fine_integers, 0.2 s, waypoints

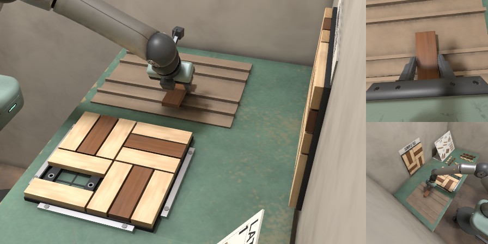R 640 203 56, 0 58 -81, 100 0 0, 45. Camera 954 -769 765, -23 74 -64, 96 29 -1
64037,20284,5570,-18704,-18628,-6025,4488

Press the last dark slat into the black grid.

64045,20286,7434,-18693,-18638,-6027,3501
